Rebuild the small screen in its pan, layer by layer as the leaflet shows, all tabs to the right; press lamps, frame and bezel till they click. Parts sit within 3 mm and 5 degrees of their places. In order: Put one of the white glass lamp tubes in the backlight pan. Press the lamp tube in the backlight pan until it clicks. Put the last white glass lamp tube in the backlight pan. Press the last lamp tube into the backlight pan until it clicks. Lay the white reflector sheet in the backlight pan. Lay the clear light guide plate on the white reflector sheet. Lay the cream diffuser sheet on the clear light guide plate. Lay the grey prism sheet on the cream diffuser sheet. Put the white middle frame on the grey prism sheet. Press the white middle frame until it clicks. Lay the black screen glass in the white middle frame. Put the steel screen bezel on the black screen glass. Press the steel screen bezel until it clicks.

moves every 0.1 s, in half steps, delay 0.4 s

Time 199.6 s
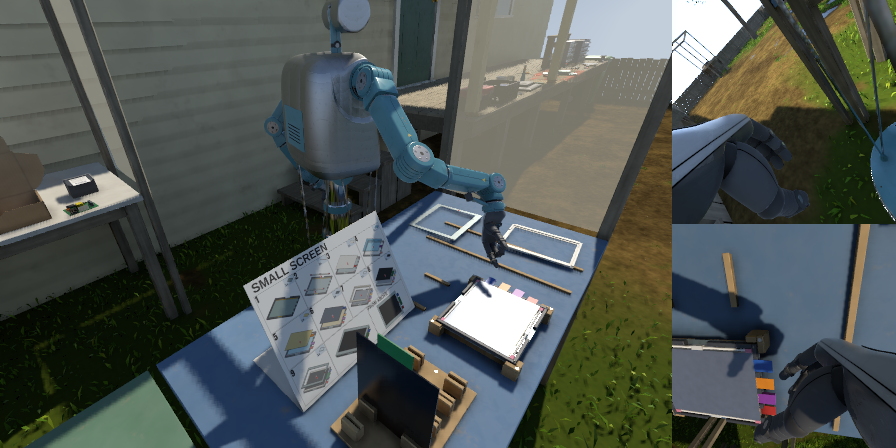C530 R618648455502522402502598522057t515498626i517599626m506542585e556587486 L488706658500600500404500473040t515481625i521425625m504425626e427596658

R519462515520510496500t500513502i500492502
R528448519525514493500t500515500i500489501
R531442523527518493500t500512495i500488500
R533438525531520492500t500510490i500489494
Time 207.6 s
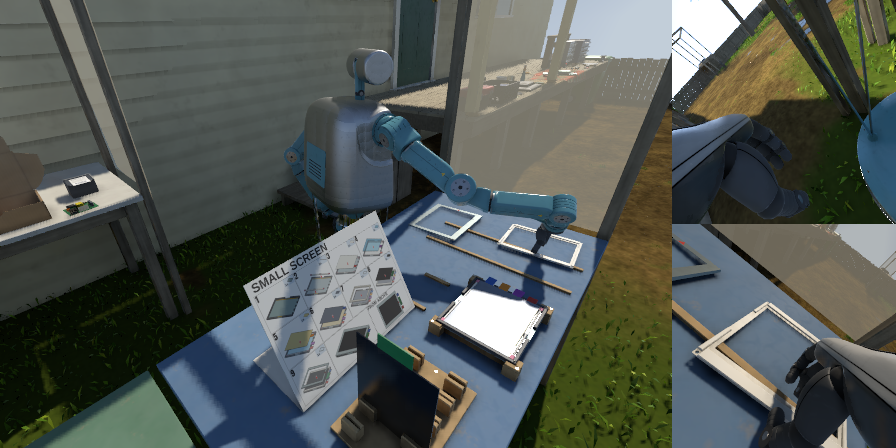C530 R665671488481598500564512576022t517522607i517573607m506544574e599616499 L501748661500600500404500473040t515481625i521425625m504425626e445637668

hold
hold
Rt500503500i500498500
Rt501505500i500495501
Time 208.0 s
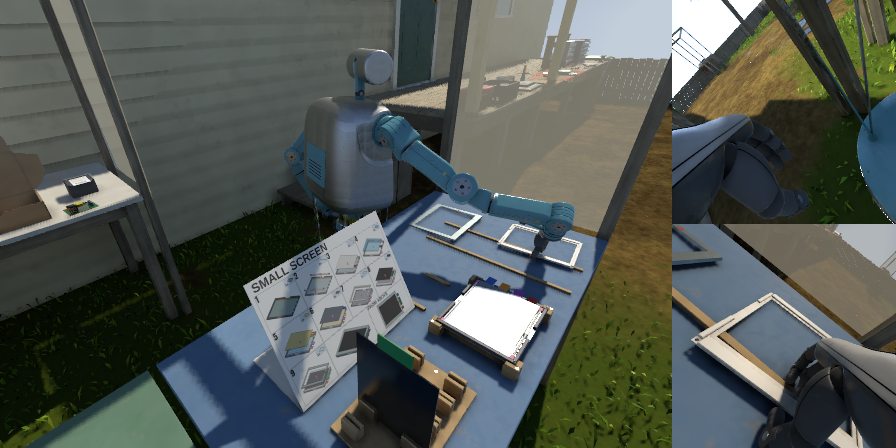C530 R665675488482598500564512576022t517522607i517573607m506544574e600616500 L501748661500600500404500473040t515481625i521425625m504425626e445637668

hold
Ri499501500
Ri500502499
Rt500501500
Rt500502500
Rt500502500
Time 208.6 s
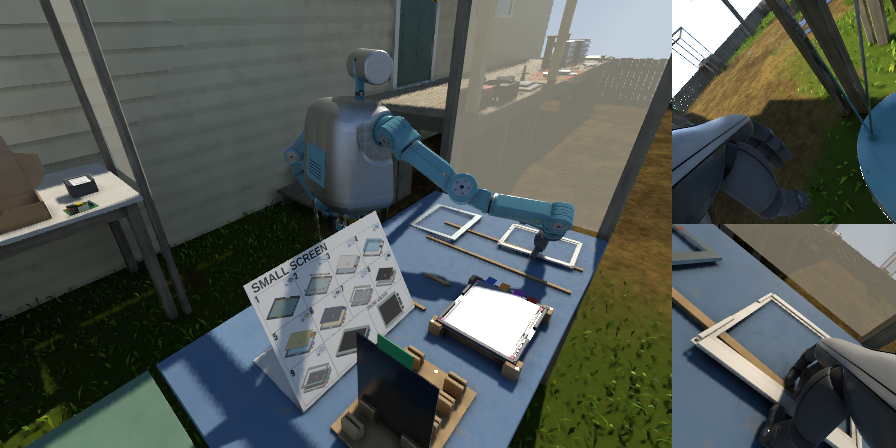C530 R665675488482598500564512576016t517526607i517570608m506544574e600616500 L501748661500600500404500473040t515481625i521425625m504425626e445637668

Rt500502500
Rt500502500
hold
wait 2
Rt500499500
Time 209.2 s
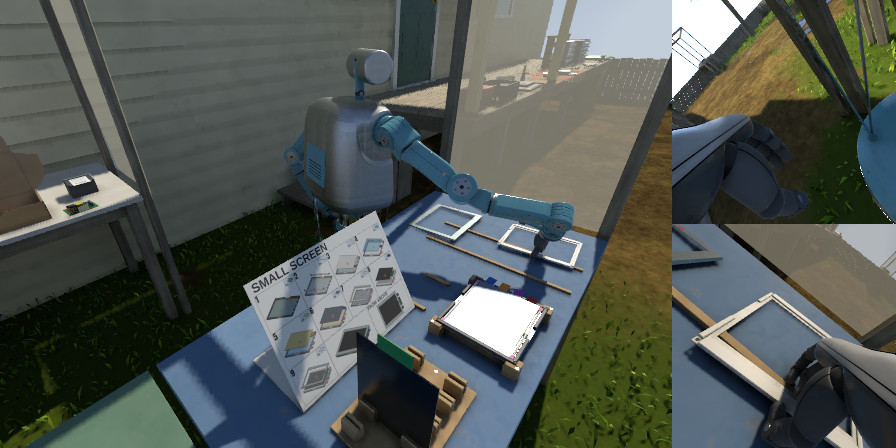C530 R665675488481598500564512576014t518529607i517573607m506544574e600616500 L501748661500600500404500473040t515481625i521425625m504425626e445637668

Rt499498499i500498499m500500499
Rt500500499i501496499m500500497
Rt500503498i501494498
Rt500501500i500497500m500500497
Rt500501500i500497500m500500497
Rt500501500i500496499m500500497
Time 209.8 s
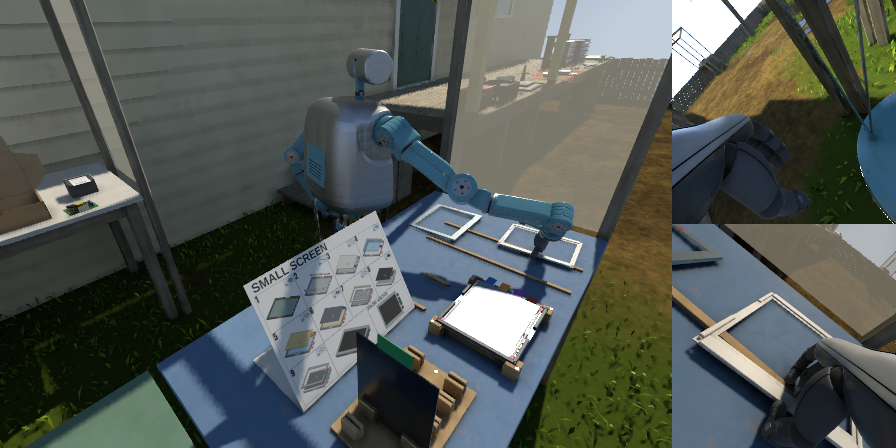C530 R665675488482598500564512576014t517529606i517572607m506544573e600616500 L501748661500600500404500473040t515481625i521425625m504425626e445637668

Rt500502499m500500497
Rt500503499i501495498m500500497
Rm500500497
Ri501495499m500500497
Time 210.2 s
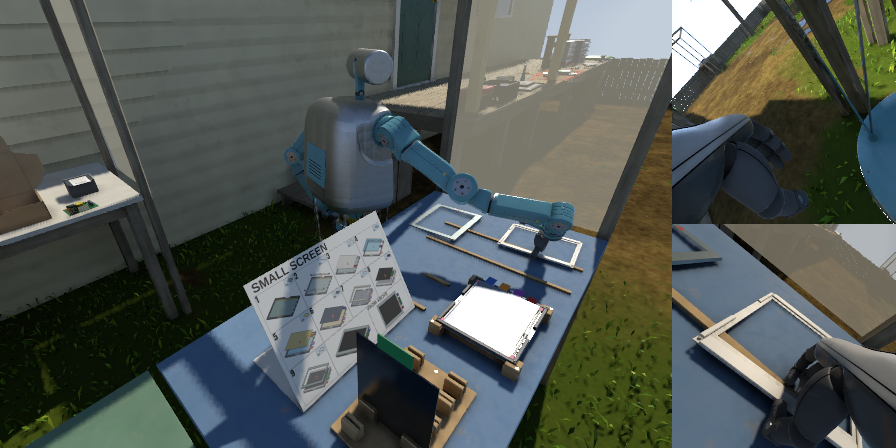C530 R665675488482598500564512576012t517531605i517571607m506544569e600616500 L501748661500600500404500473040t515481625i521425625m504425626e445637668

Rm500500497
Rm500501498
Ri501494498m500501498
Rt501501500
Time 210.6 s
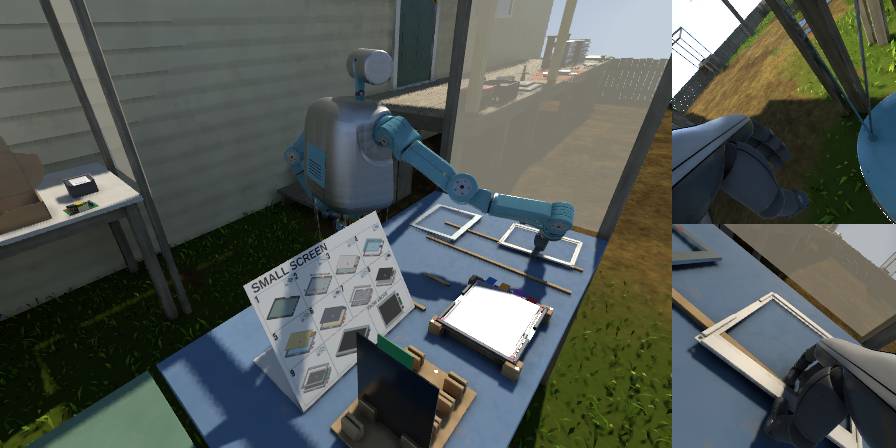C530 R665675488482598500564512576009t517533605i517570607m506544566e600616500 L501748661500600500404500473040t515481625i521425625m504425626e445637668

hold
L500500500
hold
hold
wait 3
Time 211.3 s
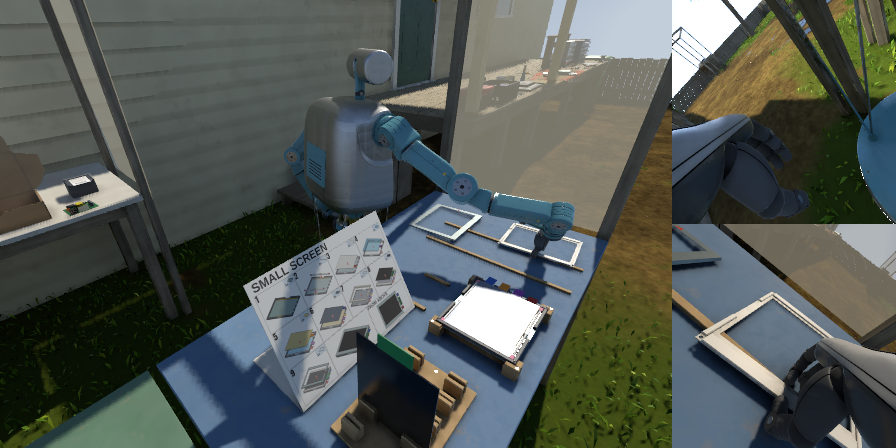C530 R666675488482598500564512576008t518535605i517569607m506545563e600616501 L501748661500600500404500473040t515481625i521425625m504425626e445637668

R497496496
R497490496
R497478496i501494498
R498464498t500502500
R500452500i500496499
R500440500t500502499
R496436499t499497501i499501502m500499511
R487440494502504500500t499500502i500498503
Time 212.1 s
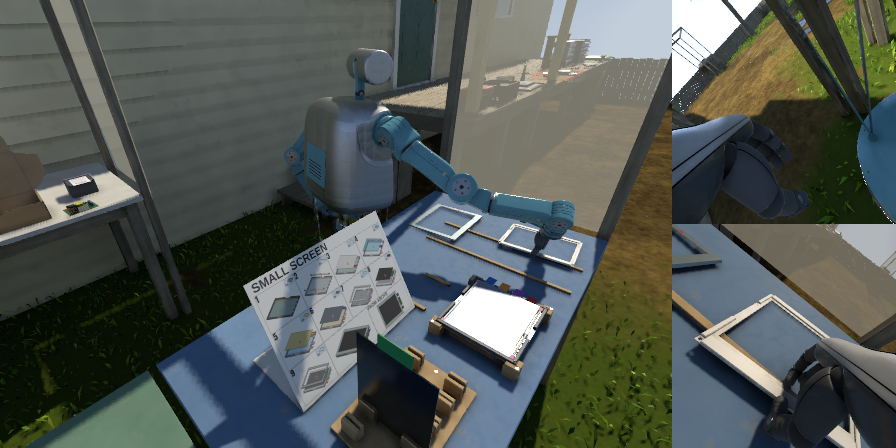C530 R665672488481598500564512576006t518534605i518565606m506545563e599616499 L501748661500600500404500473040t515481625i521425625m504425626e445637668

R478462490502508500500t499501502i500497502
R484486493500506500500i501496501
Rt500503500i501495500m500500501
Ri500495500m500500501
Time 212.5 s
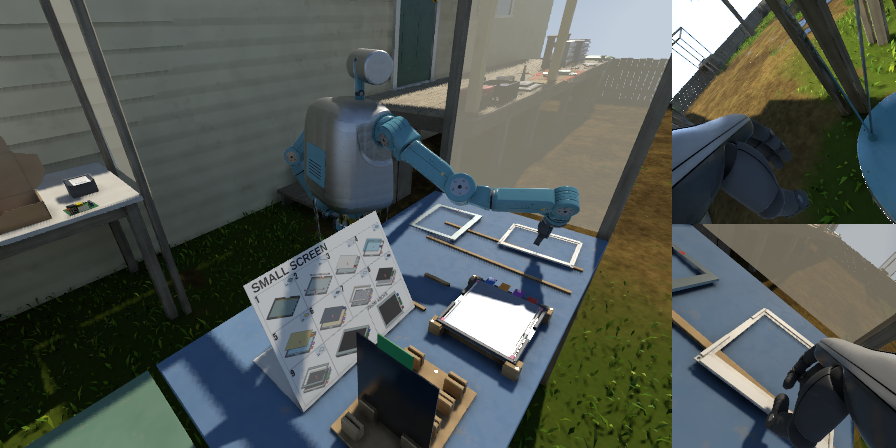C530 R665660488482598500564512576004t518535605i518563607m506543568e596615496 L501748661500600500404500473040t515481625i521425625m504425626e445637668

R500500500i500495500
Rt500501500i500495500
Rt500501500i501495499
R502508502t500493500i499507499
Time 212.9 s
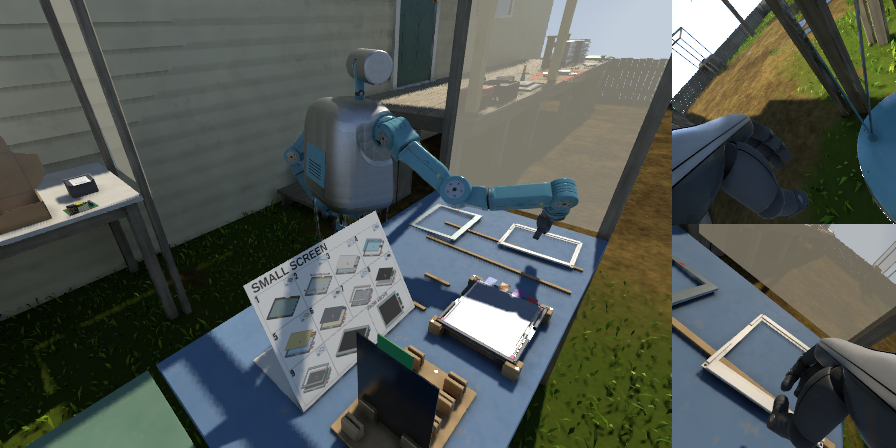C530 R662656486482598501567512573000t517537606i519558608m506543574e594616494 L501748661500600500404500473040t515481625i521425625m504425626e445637668

R507524505498498502500t499488501i498515499
R512538508497498505500t499486499i497519500
R514542510497498505500t499489500
R514542510496496503500t499493500i499506500
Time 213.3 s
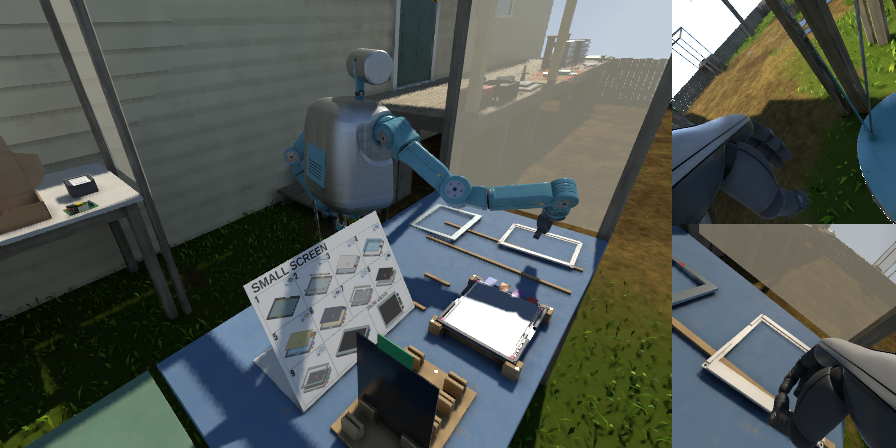C530 R662656486482598501567512573000t518539606i519553608m506543574e594616494 L501748661500600500404500473040t515481625i521425625m504425626e445637668

R514540508496496503500
R511532506496498503500t500498500
hold
R500504502
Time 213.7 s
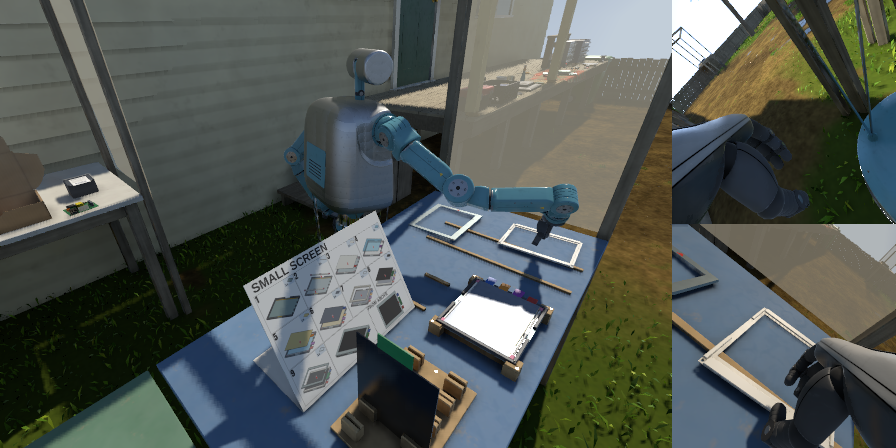C530 R664664488479598498565515574019t516524606i517572608m506544574e598616498 L501748661500600500404500473040t515481625i521425625m504425626e445637668

hold
R500506500
R502516500
R500526500
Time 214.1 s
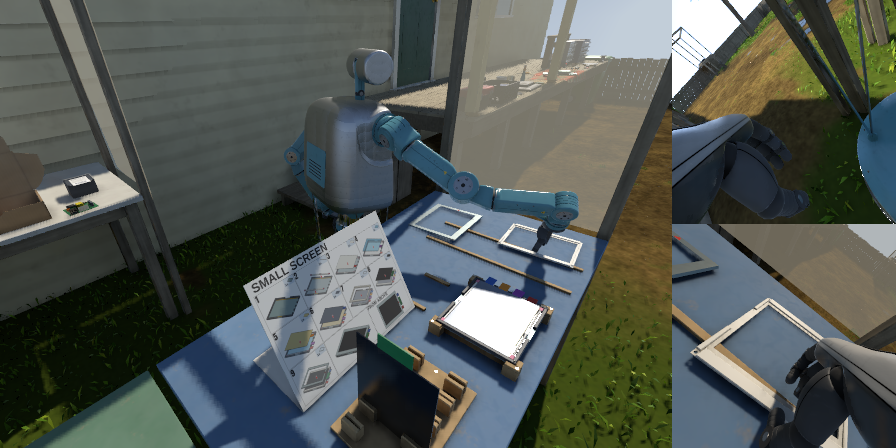C530 R666669489477597496564518575022t516521606i517573608m506544574e600615500 L501748661500600500404500473040t515481625i521425625m504425626e445637668

R500528500
R502522502
R505510505
R508504509
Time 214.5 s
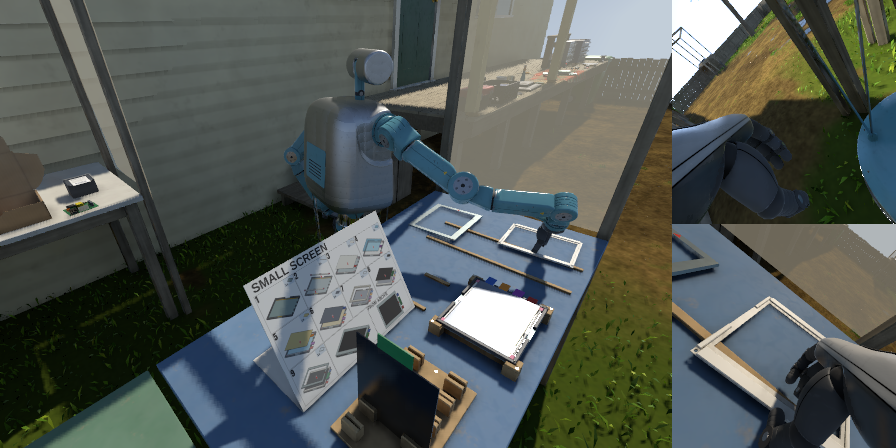C530 R666673489478597496564518575022t516521606i517573608m506544574e601616501 L501748661500600500404500473040t515481625i521425625m504425626e445637668

R510500510
hold
R498500498
R493500493
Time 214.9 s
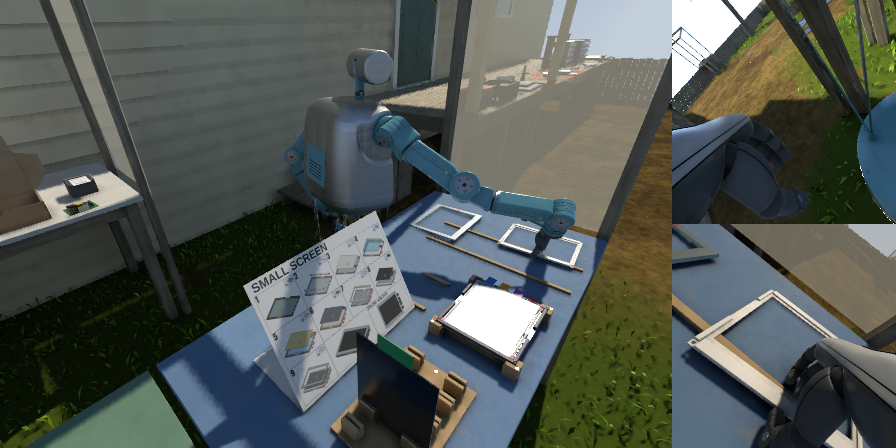C530 R667675490478597496564518575022t516521606i517573608m506544574e602615502 L501748661500600500404500473040t515481625i521425625m504425626e445637668

hold
hold
hold
hold
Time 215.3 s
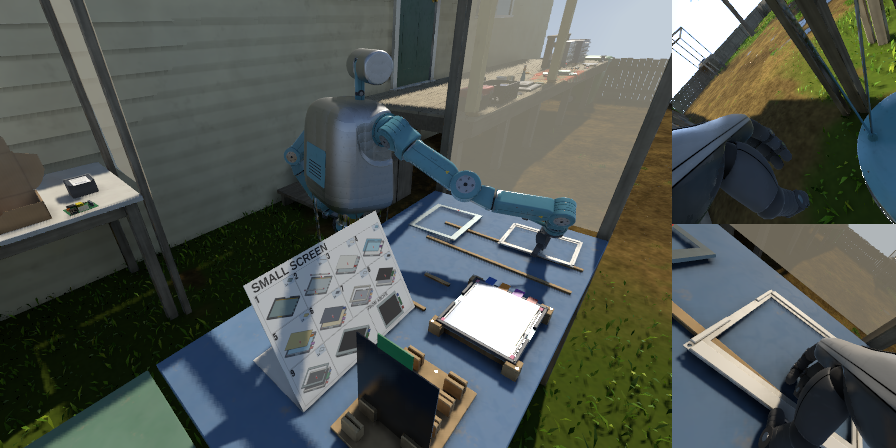C530 R667675490478597496564518575022t516521606i517573608m506544574e602616502 L501748661500600500404500473040t515481625i521425625m504425626e445637668

R500502500t500503500i500497500
Rt501505500i501495500
hold
Ri501495500
Rt500502500i500495500
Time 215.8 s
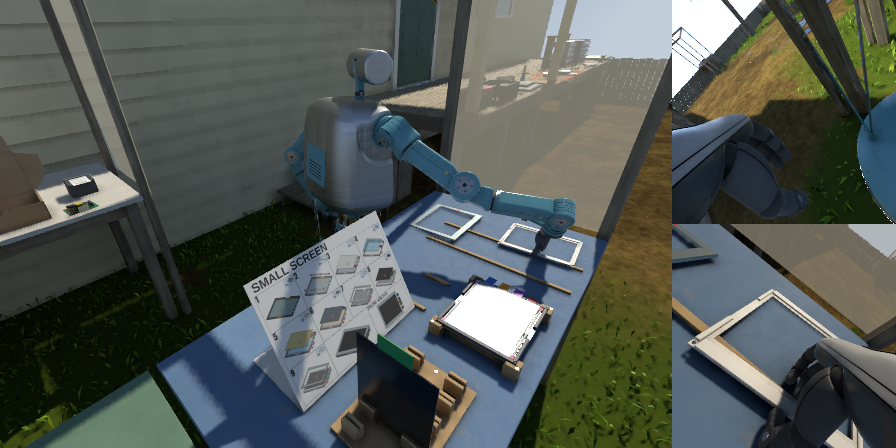C530 R667676490478597496564518575022t516521606i517572608m506544574e602616502 L501748661500600500404500473040t515481625i521425625m504425626e445637668

Ri500495500
Rt500502500i500495500
Rt501503500i501495500
Rt501504500i501495500
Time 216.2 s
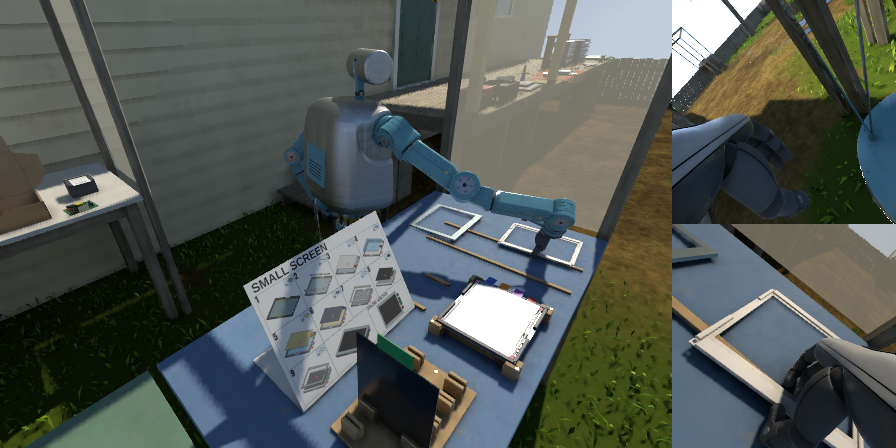C530 R667676490478597496564518575014t517526606i518566608m506544574e602616502 L501748661500600500404500473040t515481625i521425625m504425626e445637668

Rt500500499i500499499
Rt499502499i500497498m500500498
Rt500504498i501495497m500500497
Rt500505498m500500497
R500496498t500505498i501493497m500500497
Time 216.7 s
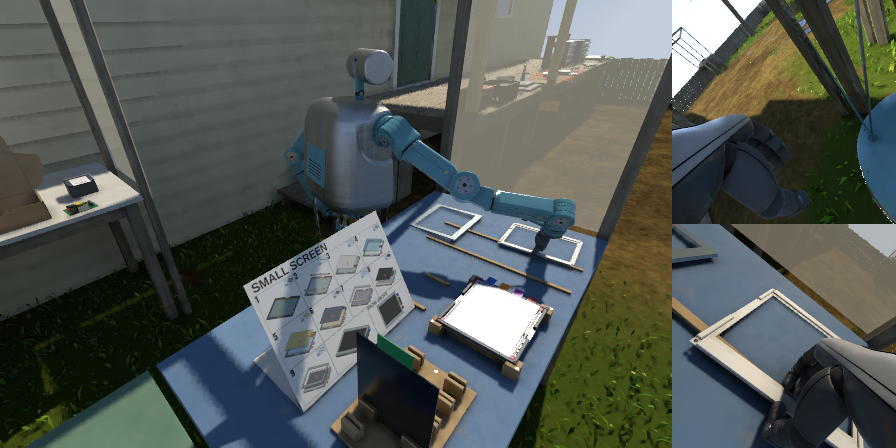C530 R667676490478597496564518575010t518528606i518561608m506544574e602616502 L501748661500600500404500473040t515481625i521425625m504425626e445637668

R500492500m500500497
R500486500m500500497
R500478500m500500497
R500468500
R500460498m500500497
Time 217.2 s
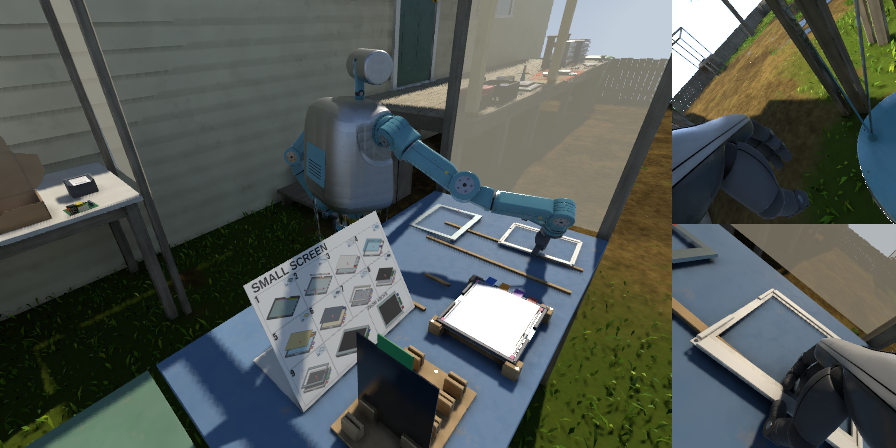C530 R667675490478597496564518575008t517530607i518561608m506544570e602616502 L501748661500600500404500473040t515481625i521425625m504425626e445637668

R500454498
R500454500m500500497
R500456502
R500460500
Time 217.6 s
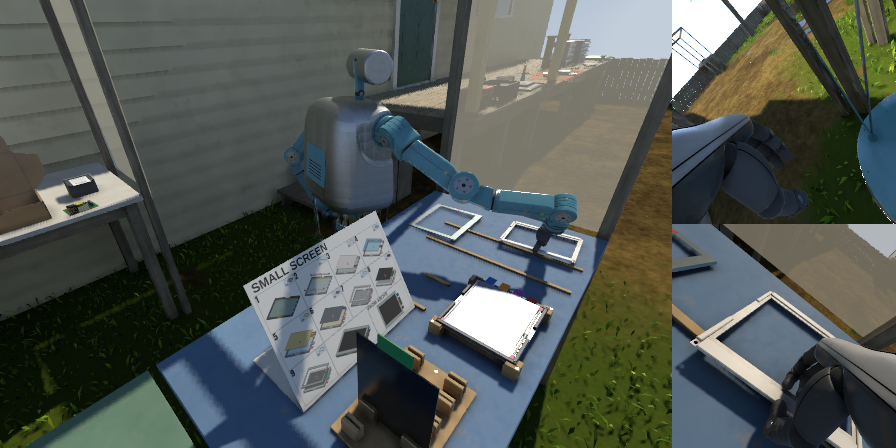C530 R667670490478597496564518575007t517530607i518561608m506544567e601615500 L501748661500600500404500473040t515481625i521425625m504425626e445637668

R500476500m500501499
R500492500
hold
hold
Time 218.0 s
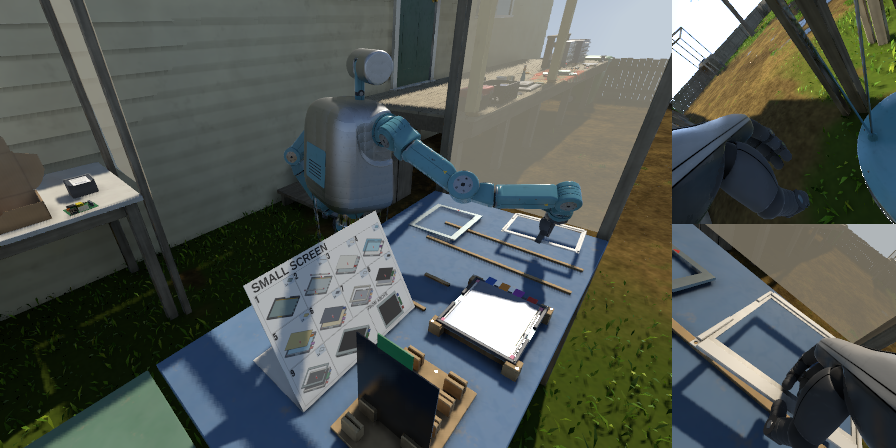C530 R667660490478597496564518575007t517530607i518562608m506544564e600613498 L501748661500600500404500473040t515481625i521425625m504425626e445637668

R480494489
R457488477
R437482467
R426480462
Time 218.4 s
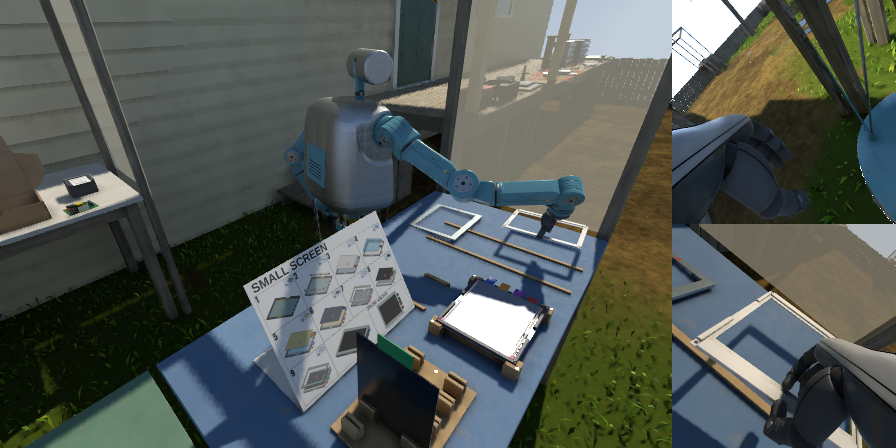C530 R667658490478597496564518575008t517530607i518562608m506545563e600613498 L501748661500600500404500473040t515481625i521425625m504425626e445637668

R422480459e435516467
R424480459e432502463
R437482467e443490466
R453486476e457490475
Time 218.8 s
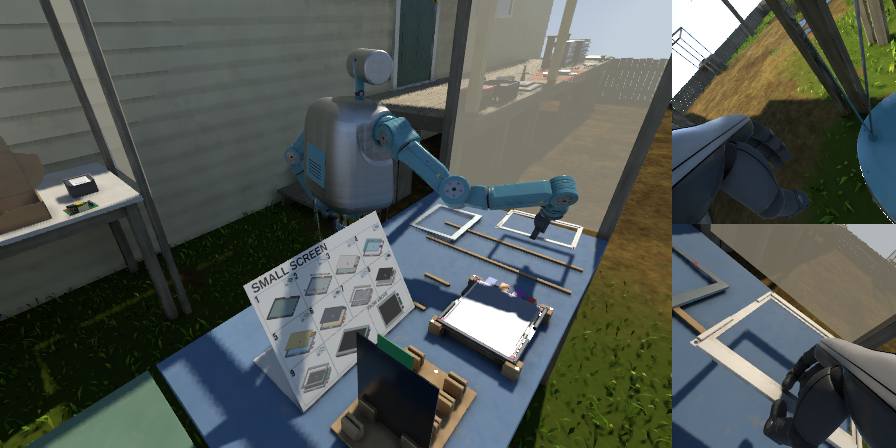C530 R655655484478598496564517575008t517530607i518562608m506545563e589617492 L501748661500600500404500473040t515481625i521425625m504425626e445637668

R476492488e477494488
R491498496
hold
hold
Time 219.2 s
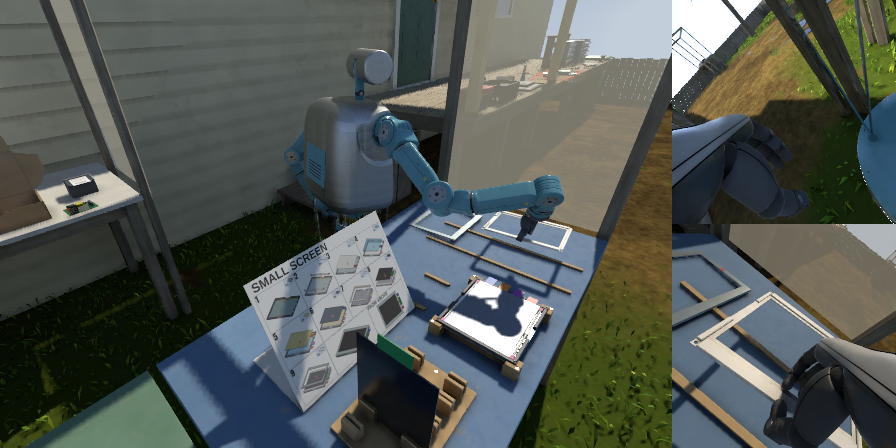C530 R641651476478598496564517575008t517530607i518562608m506545563e577617485 L501748661500600500404500473040t515481625i521425625m504425626e445637668

R500498502
R500490502e503494504 L502490500e501490506
R500472500e505482505 L502472502e499476508
R500458500e505470505 L500458502e495462505
R500452500e505464505 L498454500e492456501
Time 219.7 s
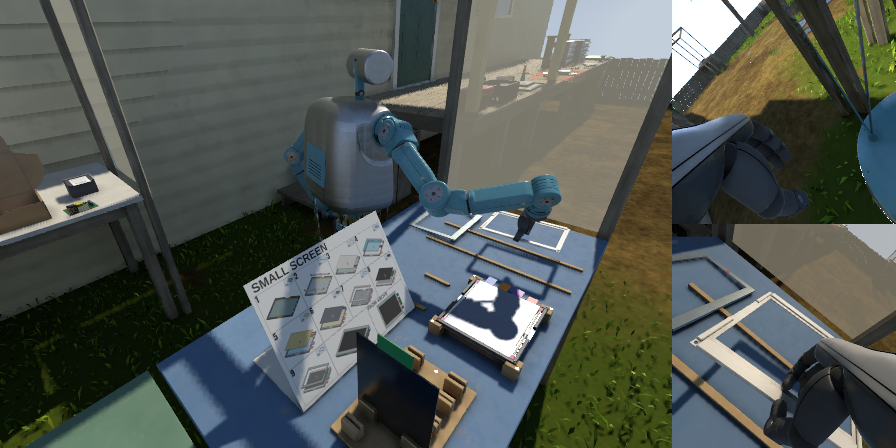C530 R640650476478597496564518575008t517530607i518562608m506545563e576616485 L501748661500600500404500473040t515481625i521425625m504425626e445637668

R500456500e505462505 L500456498e493458497
R500468500e503464506 L500464498e499464494
R500484500e503480506 Le501480492
L500496500
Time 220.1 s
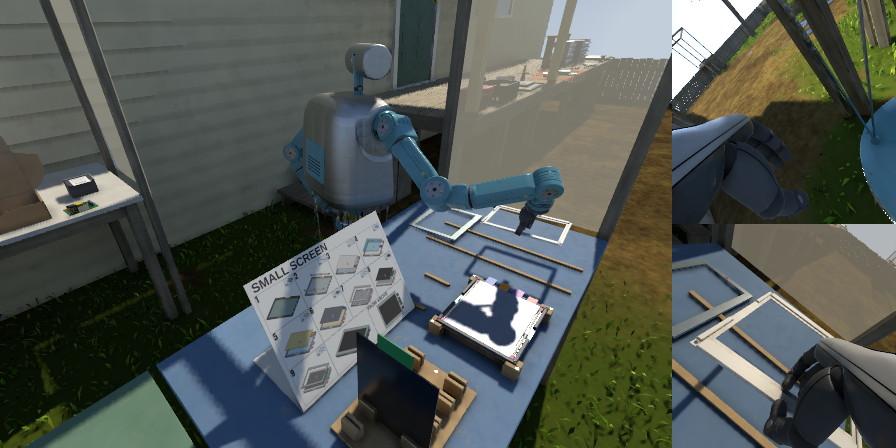C530 R640642476478597496564518575008t517530607i518562608m506545563e577611486 L501740661500600500404500473040t515481625i521425625m504425626e444630669

hold
hold
R500498500
hold
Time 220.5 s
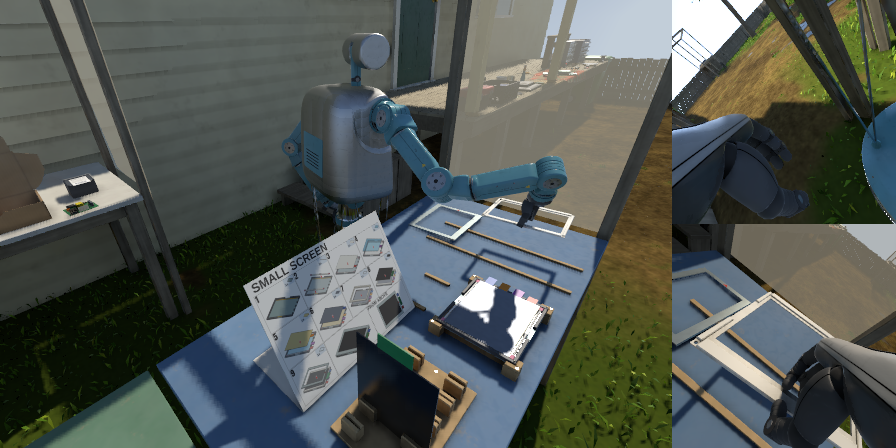C530 R640638476477597496564518575008t517530607i518562608m506545563e577606487 L501736661500600500404500473040t515481625i521425625m504425626e444625668

B500500508
B499501525
B499501542
B499501552
B498502553
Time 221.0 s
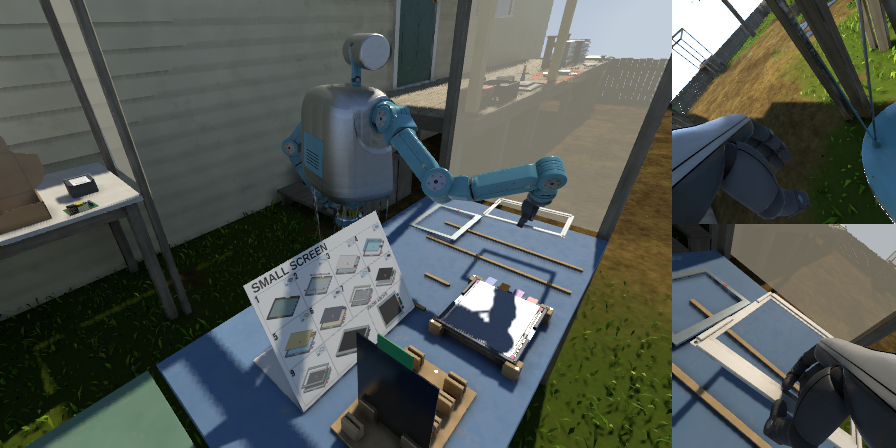C530 R640638476478597496564518575008t517530607i518562608m506545563e578606487 L501735661500600500404500473040t515481625i521425625m504425626e443625667

B498502545
B499501530
hold
hold
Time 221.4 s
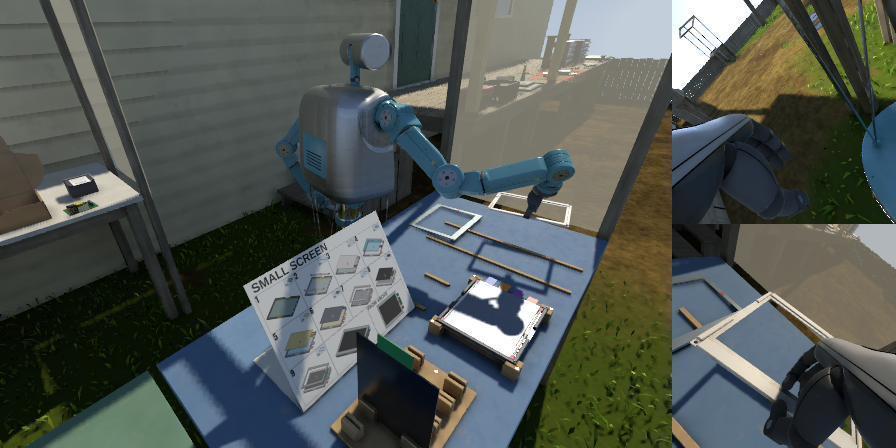C530 R654638495478597493553518583008t517530607i518562608m506545563e593606499 L491735660500600500408500460040t515481625i521425625m504425626e432625657

hold
hold
hold
hold
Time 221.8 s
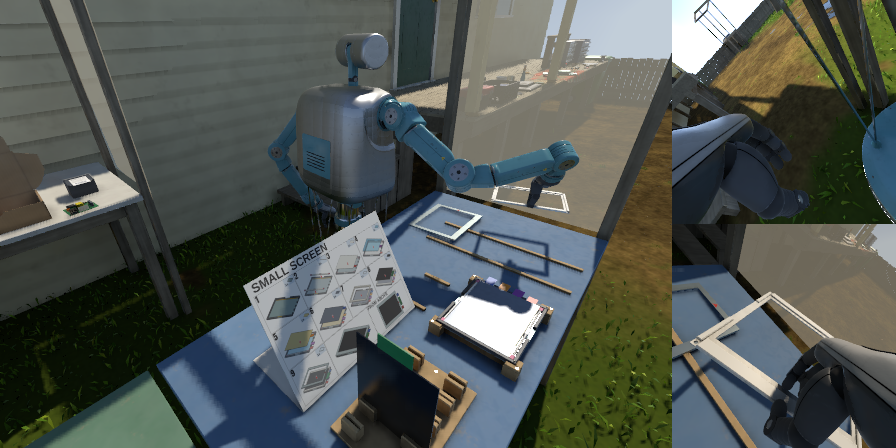C530 R661638506479597491547518587008t517530607i518562608m506545563e597606503 L486735658500600500411500453040t515481625i521425625m504425626e428625652

R497494496500510500500e488500492
R492488491500522500500e476498482
R485486482500532498500e463500474
R475486476502536498500e450502470
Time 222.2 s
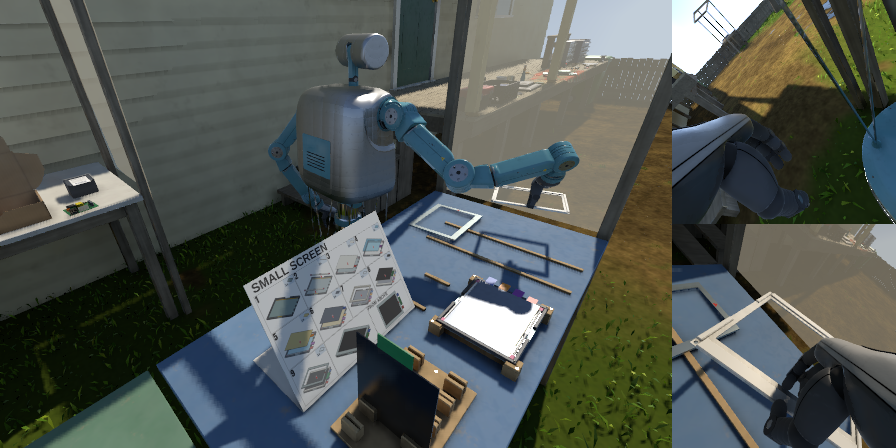C530 R661638506479597492547518586008t517530607i518562608m506545563e597606503 L486735658500600500411500454040t515481625i521425625m504425626e429625653

R465486466502536498500e444506473
R458488457502538500500e444512480
R450492448500538500500e435510479
R443494443500538500500e431508480
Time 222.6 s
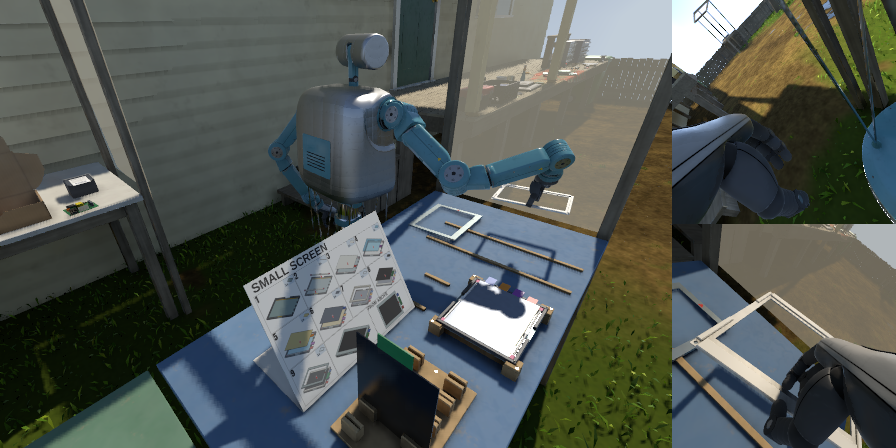C530 R658635503478598496564517575008t517531607i518562608m506545563e590606498 L486735658500600500411500454040t515481625i521425625m504425626e428625652

R436494436500538500500
R431498431500538498500e427510489
R426502428500536498500e421502488
R423504424500536500500e426500493
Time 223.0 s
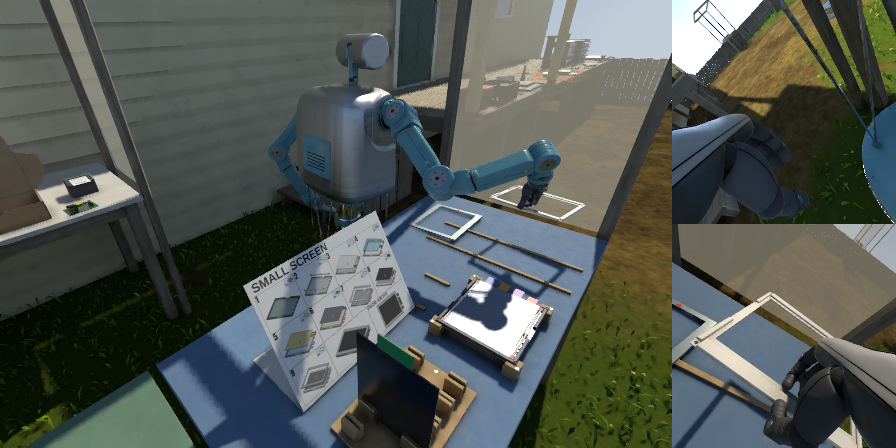C530 R647633492479598503583516554008t517531607i518562608m506545563e576608493 L486735658500600500411500454040t515481625i521425625m504425626e428625652

R423506422500536500500
R423508422500536500500
R421510423500536500500
R421514423500536500500
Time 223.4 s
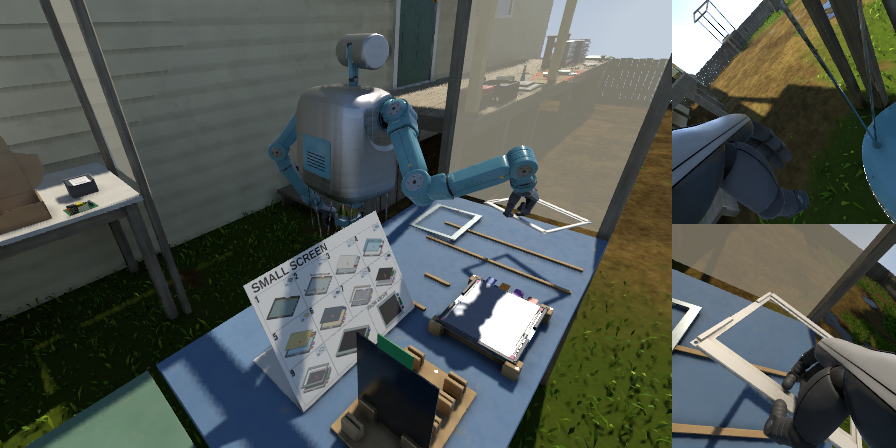C530 R632633477482598508594515529008t517531607i518562608m506545563e560610492 L486735658500600500411500454040t515481625i521425625m504425626e429625652

R421518423500536498500
R423520424500538498500
R426522428500538500500
R429526432500538500500
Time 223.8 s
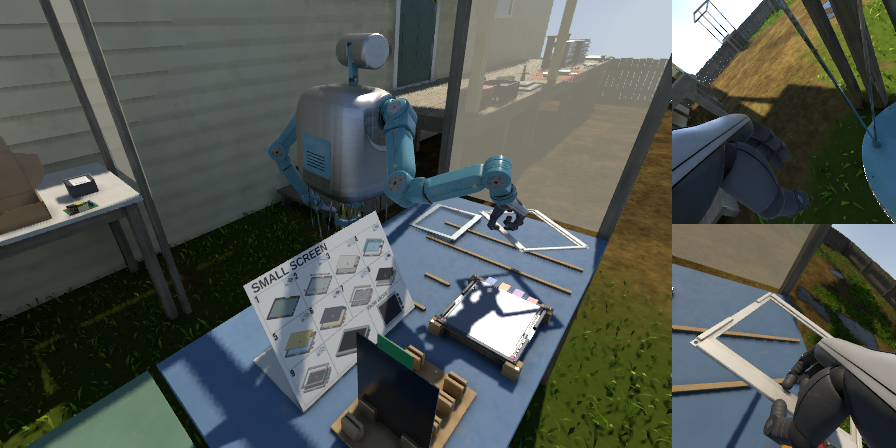C530 R615636460485598513599515503008t517531607i518562608m506545563e548611493 L486735658500600500411500454040t515481625i521425625m504425626e429625652

R433530435500538500500
R440532440500538500500
R448534448498536498500
R454538458498536498500
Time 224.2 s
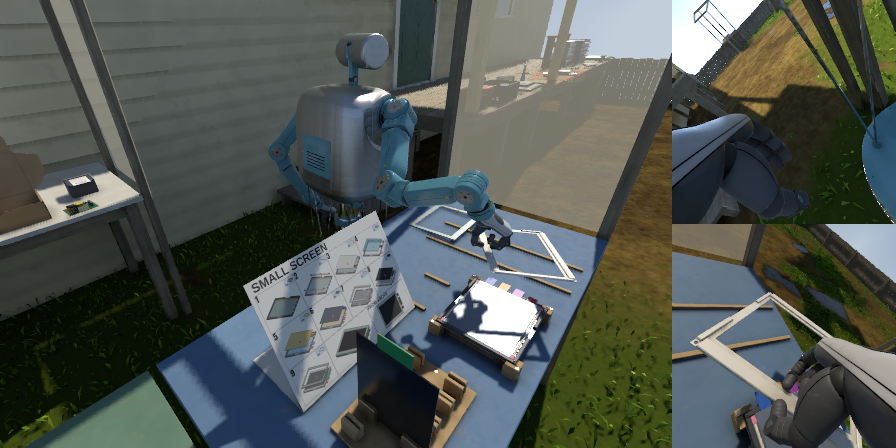C530 R599640445491598518596514475008t517531607i518562608m506545563e540611494 L486735658500600500411500454040t515481625i521425625m504425626e429625652

R463542466500538500500
R473544474500538500500
R483538483498532498500
R490530492498524498500
